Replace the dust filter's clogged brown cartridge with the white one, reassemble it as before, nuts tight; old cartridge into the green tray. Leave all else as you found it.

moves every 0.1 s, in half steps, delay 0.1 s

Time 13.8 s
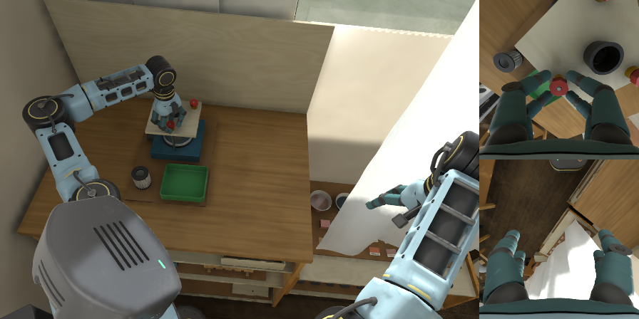C556 R588642312500600500450500586112t519434631i519566631m481566631r481434631e543614256 L459710429500600500567500575021t519518631i519481631m481481631r481519631e399653380

L499498496500496500500i500506500m500506500r500495500
Lt500495500i500506500m500506500r500495500
L499498496500494500500t500495500i500506500m500506500r500495500
L499498496500470500500t500495500i500506500m500506500r500495500
L499498496500428500500t500495500i500506500m500506500r500494500e503504505
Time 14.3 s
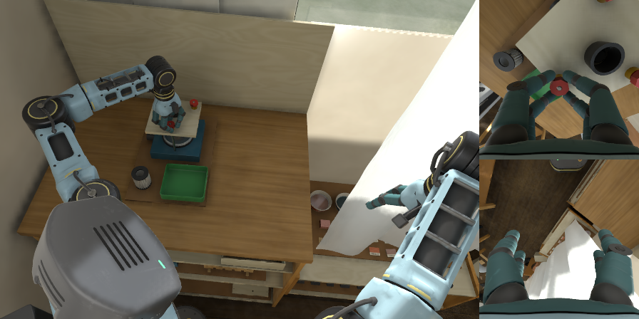C556 R588642312500600500450500586112t519434631i519566631m481566631r481434631e543614256 L458710429500600500565500576008t519512631i519488631m481488632r481513631e399653380

L498498498500388500500t500501500i500506500m500506500r500494500
L498498498500364500500i500506499m500501499r500493499
L498498498500354500500t500493498i500509496m500509496r500491496
L498498498500350502500t500484493i500520489m500522488r500479489
L498498498500348502500t500477487i500531479m500533478r500469479e503504505
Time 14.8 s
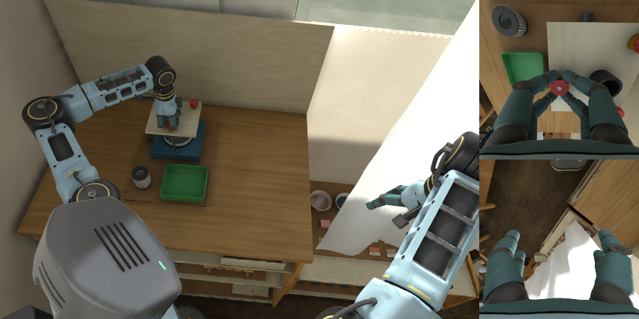C556 R589642311500600500450500586112t519434631i519566631m481566631r481434631e543614256 L459710429500600500496500600003t519511631i519492632m481491632r481510632e399653380

L499498496500348500500t500479487i500532477m500533476r500468477
L499496496500348500500t499481489m500532478r500471480
L497494495500348500500i500528480m500528480
L497494495500348500500
L497494495500348500500
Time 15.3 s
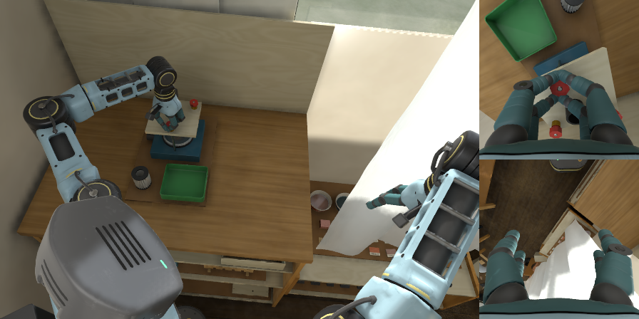C556 R589642312500600500450500586112t519434631i519566631m481566631r481434631e543614256 L459711429500600500409500541000t520504629i519497630m481497629r481502628e399654380

Re501504506 L497494495500348500500e504506503
L497494495500348500500
L497494495500348500500
L497494493500348500500
L497494493500348500500
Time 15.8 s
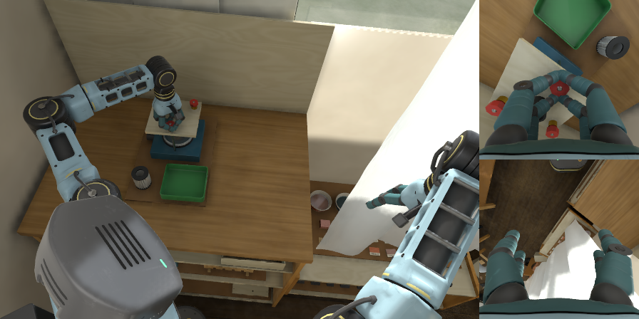C556 R589642312500600500450500586112t519434631i519566631m481566631r481434631e543614256 L459711429500600500423500437000t520504628i519497630m481497630r481502628e399654380

L499494494500348500500
L499494494500348500500
L499494494500348500500e503504505
Re499500504 L499494494500348500500
L499494496500348500500
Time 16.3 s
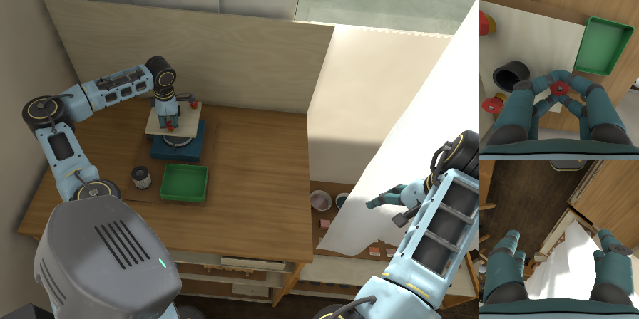C556 R589642312500600500450500586112t519434631i519566631m481566631r481434631e543614256 L458711429500600500523500403000t520504628i519497630m481497630r481502628e399653380

L499494496500348500500e503502505
L501494496500348500500
L501494496500348500500
L501494496500348500500
L501494496500374500500
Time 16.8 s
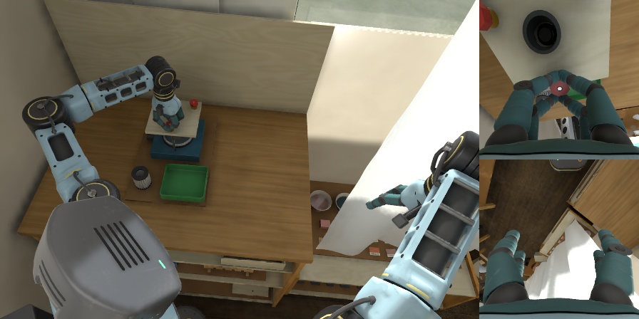C556 R588642312500600500450500586112t519434631i519566631m481566631r481434631e543614256 L458711429500600500597500477000t520504629i519497630m481497630r481502628e399654380

L501494496500422500500
L500494498500464500500
hold
hold
hold
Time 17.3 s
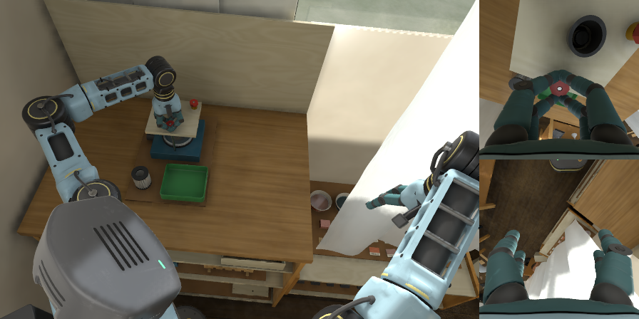C556 R588642312500600500450500586112t519434631i519566631m481566631r481434631e543614256 L458711429500600500594500533000t520504629i519497630m481497630r481502628e399653380

L498494498500504500500t499483490r500475482
L498494498500506500500t499489494i500520487m500520487r500483489
L500494498500506500500t499502500i500502497m500502497r500500498
L500494498502514500500t498511502i500489501m500488501r500512502
L500494498502550500500t498513503i500487502m500486502r500514503
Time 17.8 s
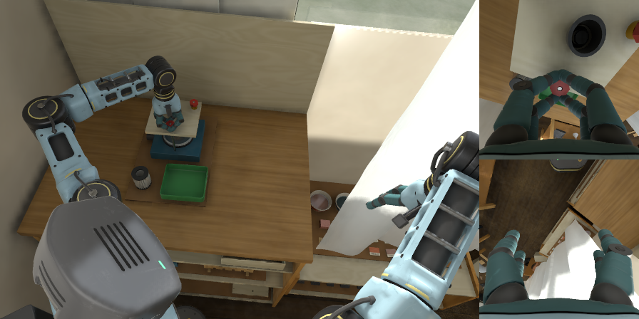C556 R589642312500600500450500586112t519434631i519566631m481566631r481434631e543614256 L458710429500600499595500532000t521504629i519496630m481497629r481503629e399653380

L498494498500594500500t499512502i500487502m500486502r500514503
L499498496500628500500t499506501i500491501m500489501r500510502e502506502
Re502500500 L499500496500644500500t500501500i500498500m500496500r500503500
L499500496500650500500t500498500i500501500m500501500r500499500e501506504
L498498498500652500500m500503500
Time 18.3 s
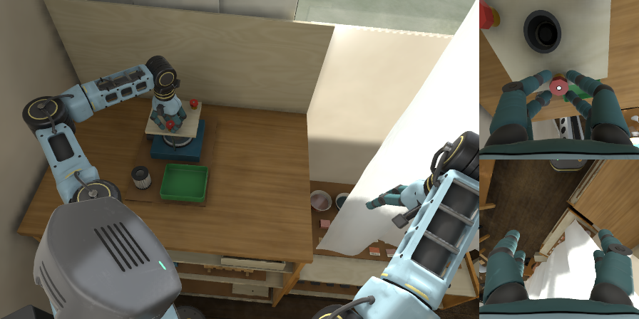C556 R589642312500600500450500586112t519434631i519566631m481566631r481434631e543615256 L459710429500600500595500468020t519518631i519482631m481481631r481518631e399654380

L499498496500652500500
L498498498500652500500i500501500
L498498498500652500500
L498498498500652500500
L501498496500652500500
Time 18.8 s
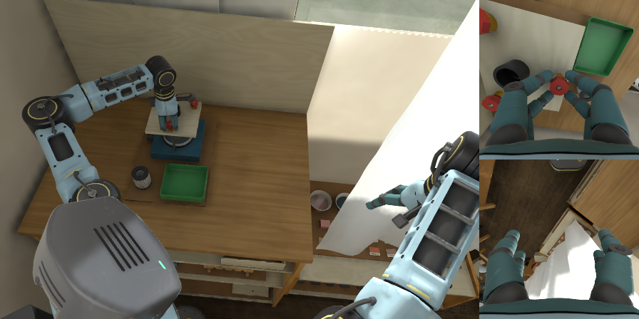C556 R589642312500600500450500586112t519434631i519566631m481566631r481434631e543614256 L458710429500600500502500400016t519516631i519484631m481484631r481516631e399653380

L501498496500652500500e501506504
Re500498502 L500498498500652500500
L498498498500652500500
L498498498500652500500
L499498496500652500500e503504505
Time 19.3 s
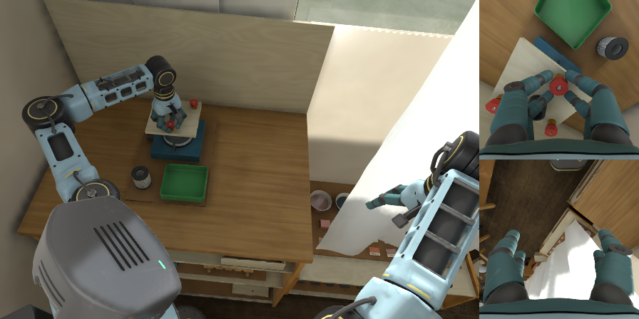C556 R589642312500600500450500586112t519434631i519566631m481566631r481434631e543614256 L458710429500600500411500454016t519516631i519484631m481484631r481516631e399653380

L501496496500652500500
L501498496500652500500
L498498498500652500500
L498498498500652500500
L498498498500652500500
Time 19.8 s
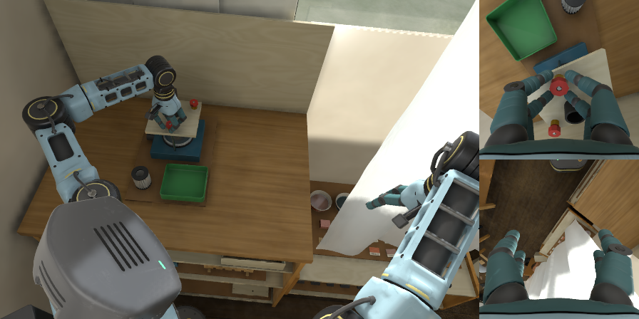C556 R589642312500600500450500586112t519434631i519566631m481566631r481434631e543614256 L458710429500600500419500559016t519516631i519484631m481484631r481516631e399654380

Re499502504 L499498496502652500500e504506503
L501498496502652500500
L501498496502652500500
L499498496500652500500
L499498496500644500500
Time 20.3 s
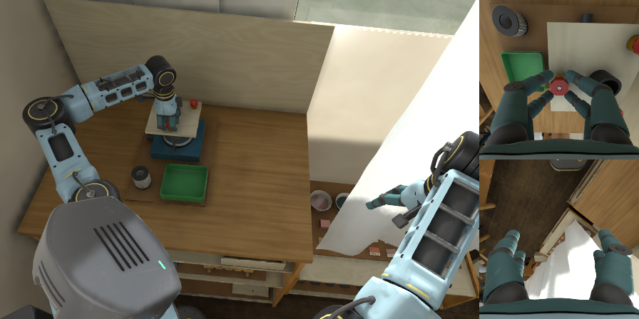C556 R589642312500600500450500586112t519434631i519566631m481566631r481434631e543614256 L458710429500600500517500599016t519516631i519484631m481484631r481516631e399654380

L498498498500602500500
L498498498500554500500
hold
hold
hold
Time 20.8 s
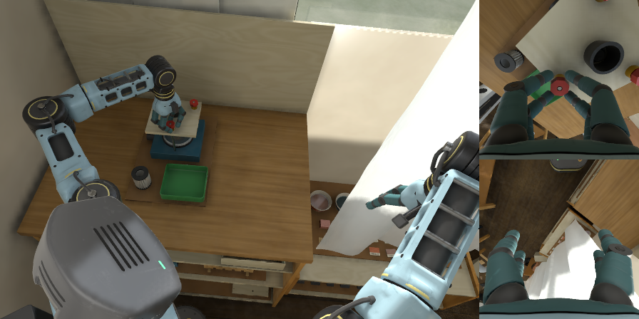C556 R588642312500600500450500586112t519434631i519566631m481566631r481434631e543614256 L458710429500600500567501574016t519516631i519484631m481484631r481516631e399654380

hold
Lt500495500i500505500m500505500r500495500
L500498498500490500500
L500498498500450500500t500495500i500505500m500505500r500495500
L501498496502404500500t500494500i500505500m500505500r500494500
L499498496502370500500t500499500i500505500m500501500r500495500
L499498496500354500500t500501500i500505500m500499500r500494500e500504502
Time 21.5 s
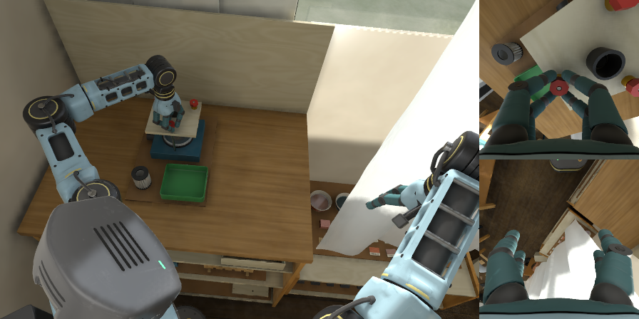C556 R589642312500600500450500586112t519434631i519566631m481566631r481434631e543614256 L459710429500600500548500588005t519510631i519489631m481488631r481511631e400653380

Re502502502 L499498496500350500500t500498499i500502499m500502499r500498499
L498498498500348500500t500491497i500509496m500511496r500491496
L498498498500348500500t500486494i500516491m500519491r500483490
L499496496500348500500t500485493i500521488m500521489r500478488e501504504
L499496496500346500500i500521488r500480488
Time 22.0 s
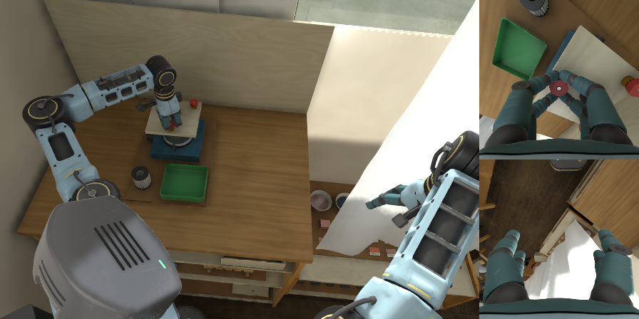C556 R589642312500600500450500586112t519434631i519566631m481566631r481434631e543614256 L459710429500600500445500583000t519507630i519493631m481492630r481506631e399653380

L499496496500348500500t499487493m500520489
L499496496500348500500
L499496496500348500500
L499496496500348500500m500518490r500482490
L499496496500348500500e502506502
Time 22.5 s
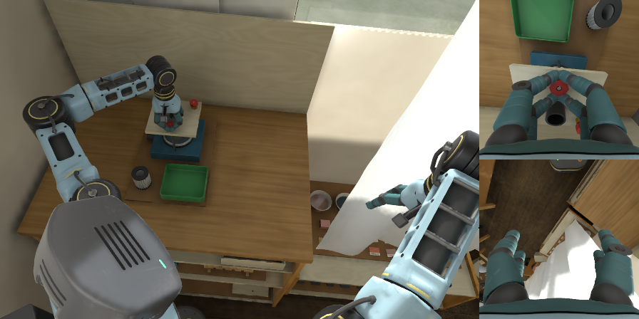C556 R589642312500600500450500586112t519434631i519566631m481566631r481434631e543614256 L459710429500600500401500487000t519505630i519494630m481494629r481504629e399653380

Re502500502 L499494496500348500500
L499494496502348500500e501504504
L499496496502346500500
L499496496502346500500
L499496496500348500500
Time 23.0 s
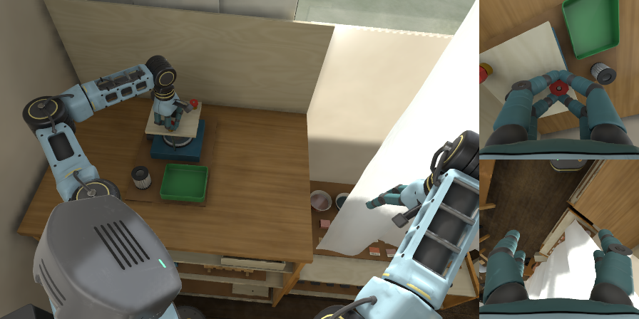C556 R589642312500600500450500586112t519434631i519566631m481566631r481434631e543614256 L458710429500600500467500405000t519505630i519494630m481494629r481503629e399654380

L499496496500348500500
L499496496500348500500
L499494496500348500500e503504505
L498496498500348500500
L498496498500348500500
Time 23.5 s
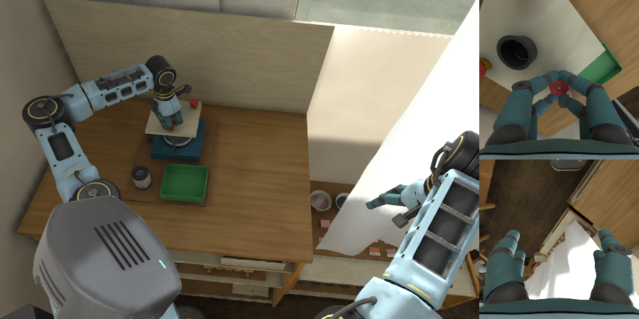C556 R589642312500600500450500586112t519434631i519566631m481566631r481434631e543614256 L458710429500600500571500429000t519505630i519494630m481494629r481503629e399653380

L499496496500348500500
L499496496500356500500
L498496498500396502500
hold
L498496498500480500500
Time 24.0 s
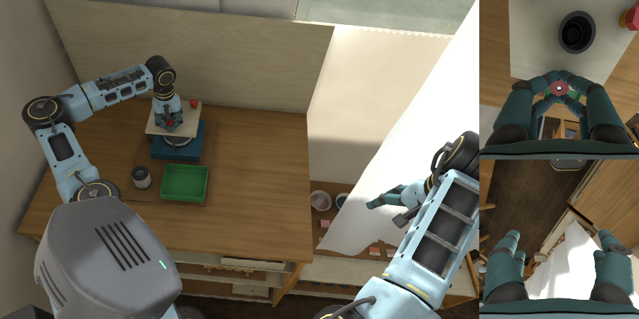C556 R589642312500600500450500586112t519434631i519566631m481566631r481434631e543614256 L459710429500600500598500518000t519506630i519494630m481495629r481503629e399653380

hold
hold
hold
L498496498500502500500t499489494i500517490m500515491r500485491
L499496496500504500500t499498498i500507496m500505497r500496497
L499496496500506500500t499507501i500495500m500494501r500508501
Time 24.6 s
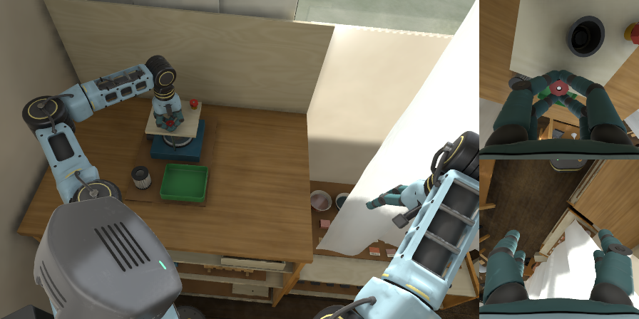C556 R589642312500600500450500586112t519434631i519566631m481566631r481434631e543614256 L459710429500600500594500533000t519506630i519494630m481495629r481503629e399653380

L498496498500514500500t499510501i500490501m500490501r500512501
L498496498500550500500t499510501i500489501m500489501r500512501
Re499502504 L500496498500592500500t500508501i500490501m500490501r500511501e504508503
L501498496500628500500t500502500i500496500m500496501r500505501
L501498496500644500500t500499500i500500501m500500501r500500501
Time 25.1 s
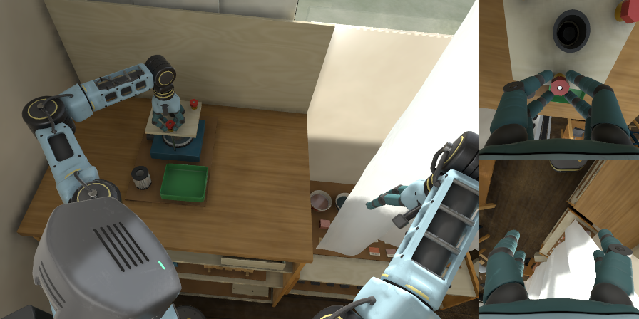C556 R588642312500600500450500586112t519434631i519566631m481566631r481434631e543614256 L458710429500600499600500499019t518518631i519483631m481483631r481518631e399653380

L499498496502650500500i500502500r500498500
L498498498500652498500
L498498498500652498500m500501500
L498498498500652500500
L499498496500652500500
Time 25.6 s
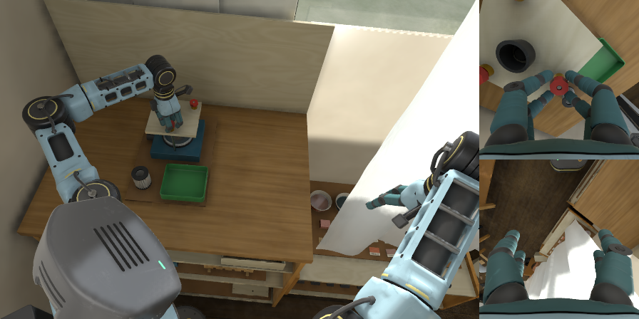C556 R588642312500600500450500586112t519434631i519566631m481566631r481434631e543614256 L458710429500600500545500411016t518516631i519484631m481484631r481516631e399653380

L499498496500652500500e502506502
Re502500500 L501498496500652500500
L500498498500652500500e501504504
L500498498500652500500
L498498498500650500500
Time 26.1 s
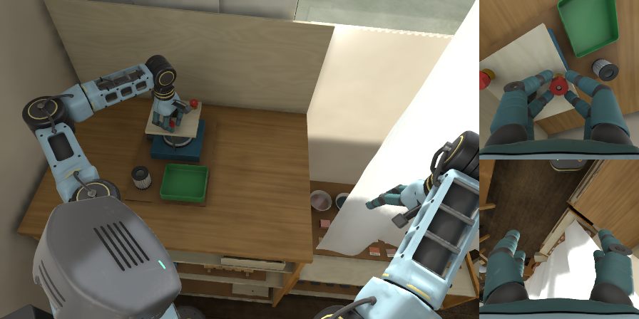C556 R588642312500600500450500586112t519434631i519566631m481566631r481434631e543614256 L459710429500600500449500414016t518516631i519484631m481484631r481516631e399653380

L499498496500650500500
L499498496500652500500
L499498496500652500500e501502504
L498498498500652500500
L498498498500652500500
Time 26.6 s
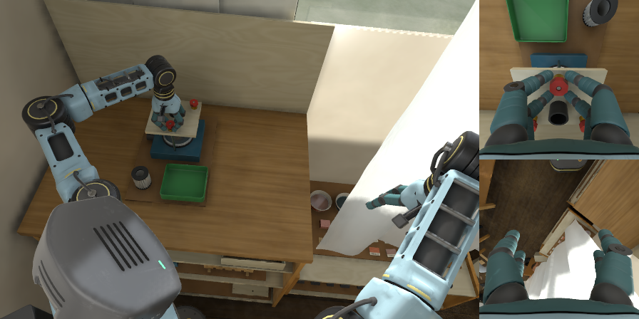C556 R588642312500600500450500586112t519434631i519566631m481566631r481434631e543614256 L458710429500600500402500518016t518516631i519484631m481484631r481516631e399653380

L500498498500652500500
L501498496500652500500
L501498496500652500500e501504504
L499498496500652500500
L498498498500652500500
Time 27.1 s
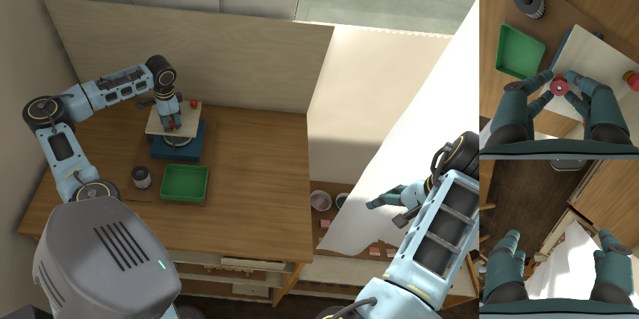C556 R589642312500600500450500586112t519434631i519566631m481566631r481434631e543614256 L458710429500600500472500596016t518516631i519484631m481484631r481516631e399653380

L498498498500652500500
L500498498500644498500
L501498496500602498500
L499498496502554498500
L499498496502518500500
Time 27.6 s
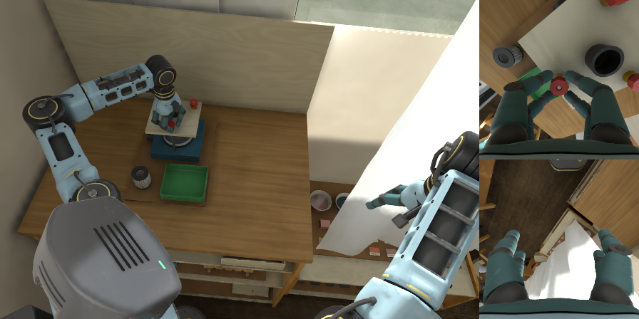C556 R588642312500600500450500586112t519434631i519566631m481566631r481434631e543614256 L459710429500600499560500580016t518516631i519484631m481484631r481516631e399653380

hold
hold
L498498498500498500500t500495500i500505500m500506500r500495500
L498498498500488500500
L498498498500450500500t500495500i500505500m500506500r500495500
L498498498500406500500t501500500i500505500m500506500r500495500e504506503
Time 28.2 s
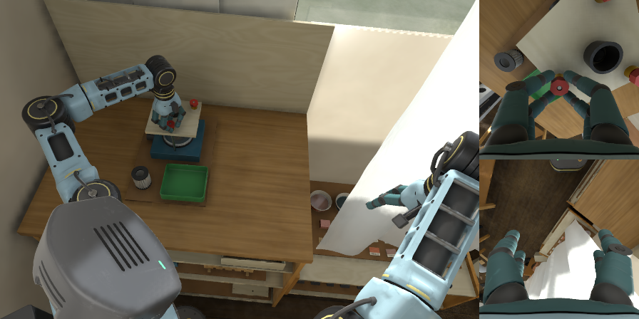C556 R589642312500600500450500586112t519434631i519566631m481566631r481434631e543614256 L458710429500600500565500576010t518513631i519487631m481487632r481513631e399653380

Re500500502 L498498498500370500500t500501500i500505500m500501499r500495500
L498498498500354500500i500505500r500495500e503504505
L498498498500350500500i500505500r500495500
L498498498500348500500t500496499i500506498m500508498r500495498
L498498498500348500500t500490496i500514492m500516493r500488493
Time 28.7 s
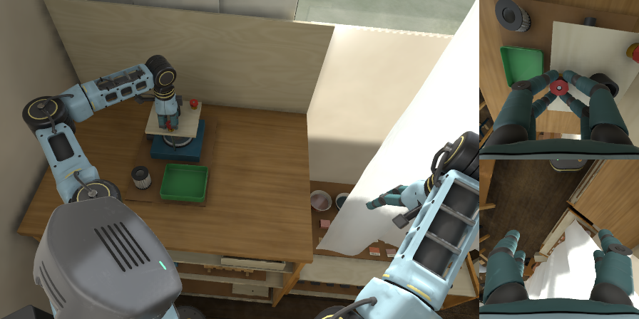C556 R589642312500600500450500586112t519434631i519566631m481566631r481434631e543614256 L459710429500600500485500599005t518513631i519492632m481489631r481507631e399654380

L498498498500348500500t500485493i500521487m500523488r500480488
L498498498500348500500i500521487m500522488r500479488e502506502
Re502500502 L498496498500348500500i500519489
L498496498500348500500e501504504
L496496497500348500500
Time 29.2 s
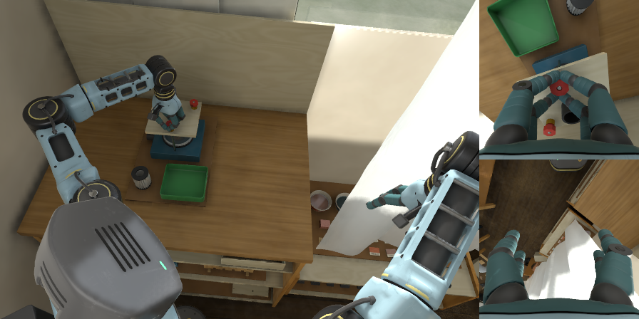C556 R589642312500600500450500586112t519434631i519566631m481566631r481434631e543615256 L459710429500600500405500531000t519507629i519495630m481494630r481505630e399654380

L497496495500348500500
L497496495500348500500
L497496495500348500500
L499496496500348500500
L499496496500348500500e503504505
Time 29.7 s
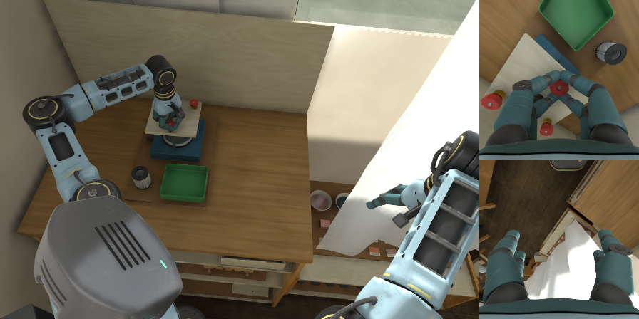C556 R589642312500600500450500586112t519434631i519566631m481566631r481434631e543614256 L459710429500600500430500429000t519507629i519495630m481494630r481505630e399653380

L499496496500348500500
L499496496500348500500
L499496496500348500500
L499496496500348500500
L499496496502348500500
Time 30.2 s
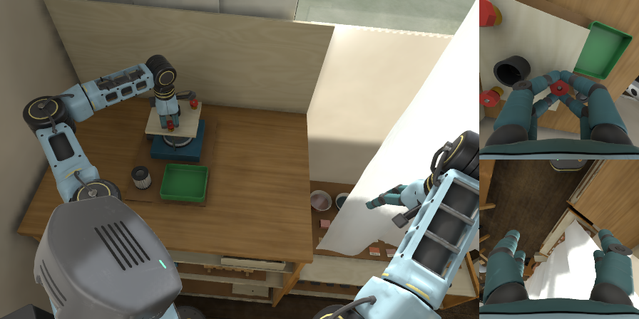C556 R589642312500600500450500586112t519434631i519566631m481566631r481434631e543614256 L458710429500600500533500406000t519507629i519495630m481494630r481505630e399653380

L499496496502348500500e500504502
Re500498502 L499496496502348500500
L499496496500348500500e501504504
L499496496500356500500
L499496496500396500500
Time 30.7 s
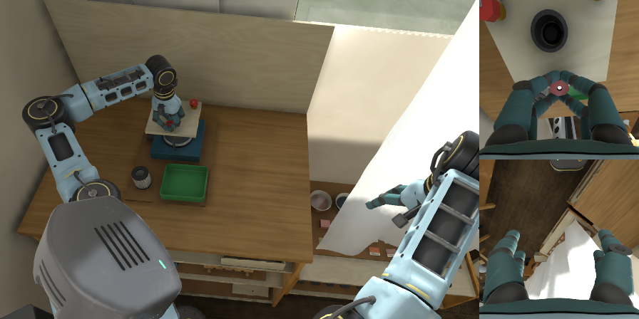C556 R588642312500600500450500586112t519434631i519566631m481566631r481434631e543614256 L458710429500600500597500477000t519507629i519495630m481494630r481505630e399653380

L498496498500444500500
Lt499490496i500518490m500521488
Lt499494498i500511494m500515492r500487493
hold
Li500511495r500486493
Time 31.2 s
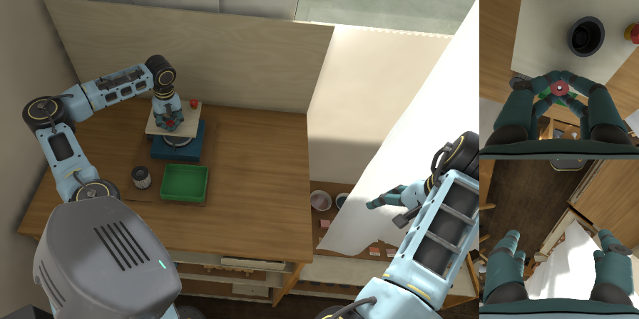C556 R589642312500600500450500586112t519434631i519566631m481566631r481434631e543614256 L458710429500600499594500533000t519508629i519495630m481494630r481506630e399654380

Lr500485492
Lt500494498i500510496m500513494r500488494
L500496498502502500500t500498499i500503498m500504498r500496498
L500496498502504500500t500501500i500499500m500499500r500501500
L498496498500504500500t500503500i500497500m500497500r500503500
L498498498500512500500t500505500i500496500m500495500r500505500
L498498498500548500500t500508501i500491500m500492500r500509500
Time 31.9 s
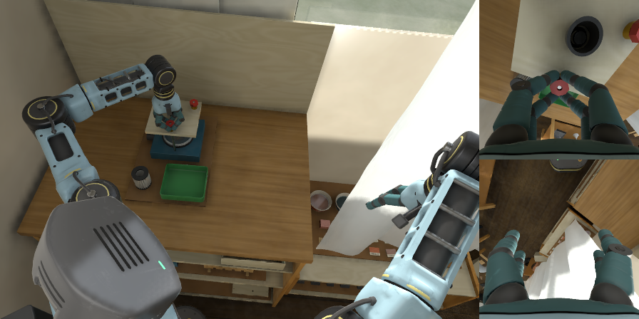C556 R588642312500600500450500586112t519434631i519566631m481566631r481434631e543614256 L458709429500600500595500531002t519510630i519492631m481491630r481508631e399653380

L501498496500592500500t500508501i500490500m500491500r500509500
L499498496500626500500t500503501i500492500m500494501r500509500
L499498496500644500500i500497500m500498500r500503500e501504504
L498498498500650500500r500499500
L500498498500652500500t500499500i500501500m500501500
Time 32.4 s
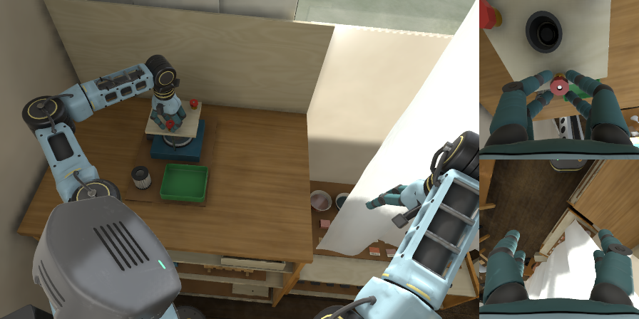C556 R588642312500600500450500586112t519434631i519566631m481566631r481434631e543614256 L458709429500600500591500458018t519517631i519483631m481483631r481518631e399653380

L501498496500652500500
L501498496500652498500
L499498496500652500500
L498498498500652500500e501504504
L498498498500652500500
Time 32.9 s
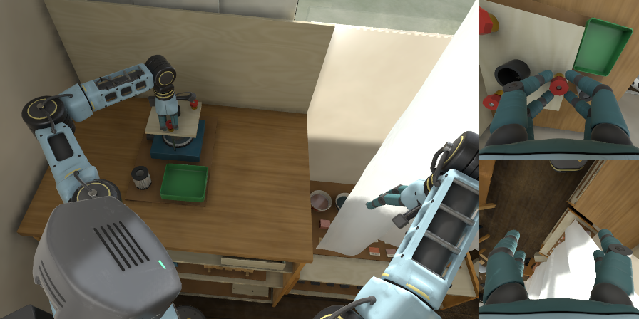C556 R588642312500600500450500586112t519434631i519566631m481566631r481434631e543614256 L458709429500600500503500400016t519516631i519484631m481484631r481516631e399653380

L498498498500652500500
L499498496500650500500
L499498496500650500500
L501498496500652500500
L500498498500652500500e503504505
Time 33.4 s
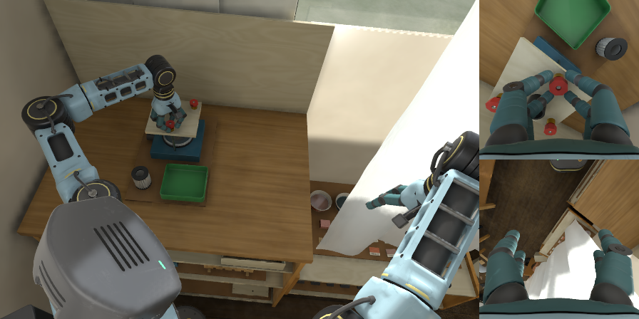C556 R588642312500600500450500586112t519434631i519566631m481566631r481434631e543614256 L458709429500600500418500443016t519516631i519484631m481484631r481516631e399653380

Re502500500 L500498498500652500500
L498498498500652500500
L498498498500652500500e503502505
L499498496500652500500
L499498496502652500500
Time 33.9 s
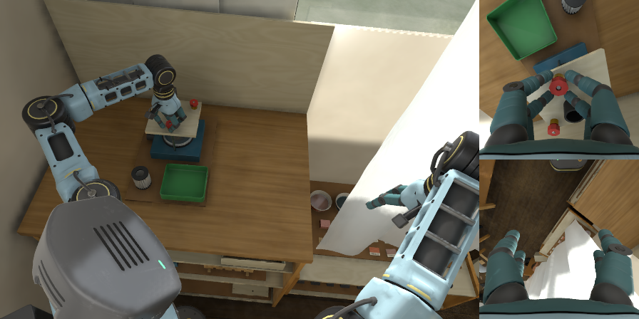C556 R589642312500600500450500586112t519434631i519566631m481566631r481434631e543614256 L458710429500600500419500558016t519516631i519484631m481484631r481516631e399653380

L499498496502652500500
L498498498500652500500
L500498498500652500500
L500498498500652500500e501504504
L501498496500644500500
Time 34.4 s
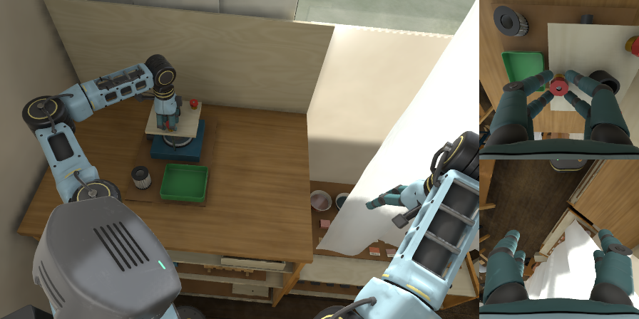C556 R588642312500600500450500586112t519434631i519566631m481566631r481434631e543614256 L458710429500600500516500599016t519516631i519484631m481484631r481516631e399653380

L499498496500602500500
hold
hold
L498498498502504498500
hold
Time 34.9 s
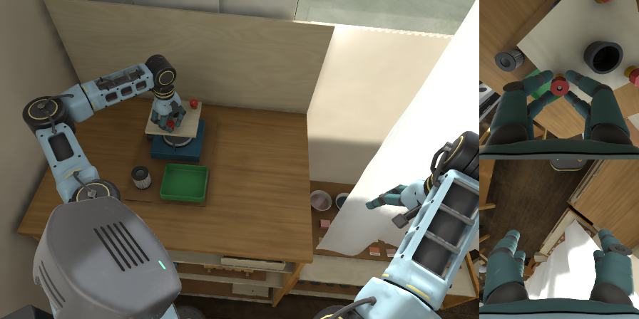C556 R588642312500600500450500586112t519434631i519566631m481566631r481434631e543614256 L458710429500600499566501575016t519516631i519484631m481484631r481516631e399654380

hold
L501498496500500500500
Lt500495500i500504500m500504500r500496500
L501498496500496500500
L499498496500470500500t500495500i500504500m500504500
L499496496500426500500t500495500i500504500m500504500r500496500
